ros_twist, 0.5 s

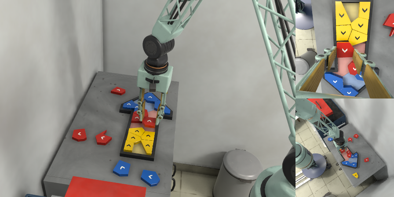R 528 -321 78, 1 -1 -100, 99 -13 1, 54. Base. Camera 469 628 886, 6 -80 -60, -99 -14 8

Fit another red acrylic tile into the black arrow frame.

twist: {linear: {x: -0.004, y: -0.001, z: -0.025}, angular: {x: 0.00, y: -0.02, z: 0.04}}
gripper: {position: 0.045}
cmd_vel: {linear: {x: 0.000, y: 0.000}, angular: {z: 0.000}}
